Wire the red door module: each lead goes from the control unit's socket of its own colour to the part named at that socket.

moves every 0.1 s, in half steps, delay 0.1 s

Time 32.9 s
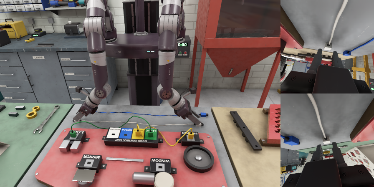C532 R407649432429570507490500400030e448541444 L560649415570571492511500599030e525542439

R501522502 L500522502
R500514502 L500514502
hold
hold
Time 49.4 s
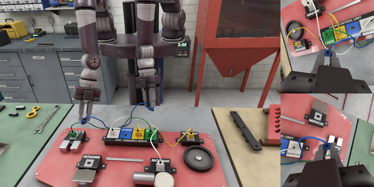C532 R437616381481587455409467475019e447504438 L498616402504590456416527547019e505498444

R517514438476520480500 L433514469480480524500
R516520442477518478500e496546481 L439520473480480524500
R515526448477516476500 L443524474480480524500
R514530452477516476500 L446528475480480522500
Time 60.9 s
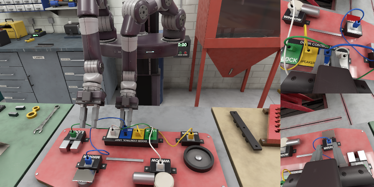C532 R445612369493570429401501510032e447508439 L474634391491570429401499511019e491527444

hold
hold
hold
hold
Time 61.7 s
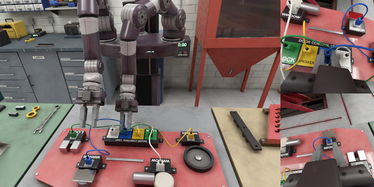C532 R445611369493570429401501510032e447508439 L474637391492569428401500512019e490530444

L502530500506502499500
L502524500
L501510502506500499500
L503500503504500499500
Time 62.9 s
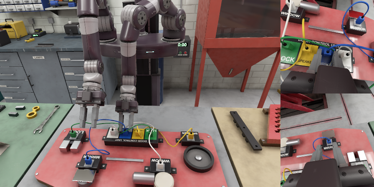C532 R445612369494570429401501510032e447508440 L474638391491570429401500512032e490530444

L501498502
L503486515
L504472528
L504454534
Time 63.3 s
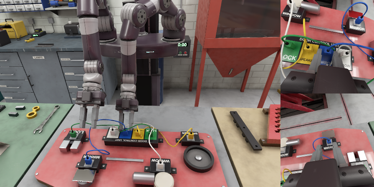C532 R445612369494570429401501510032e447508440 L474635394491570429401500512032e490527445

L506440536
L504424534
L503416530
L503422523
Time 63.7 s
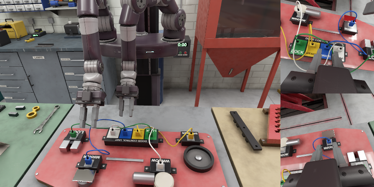C532 R445612369494570429401501510032e447508440 L475620402491570429401500512032e491511452

L502436517
L504462509
hold
hold
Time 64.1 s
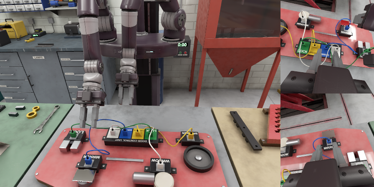C532 R445612369494570429401501510032e447508439 L475611404491570429401500512032e493503456

hold
hold
hold
hold
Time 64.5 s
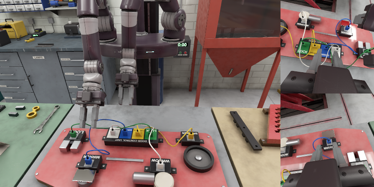C532 R445612369494570429401501510032e447508439 L475611404491570429401500512032e493503456

hold
hold
hold
hold
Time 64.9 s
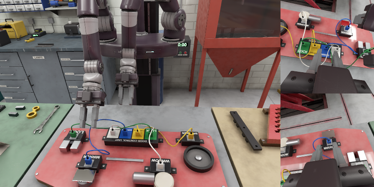C532 R445612369494570429401501510032e447508439 L475611404491570429401500512032e493503456

hold
hold
hold
hold
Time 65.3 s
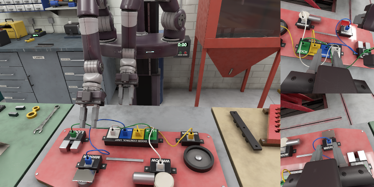C532 R445612369494570429401501510032e447508439 L475611404491570429401500512032e493503456

done
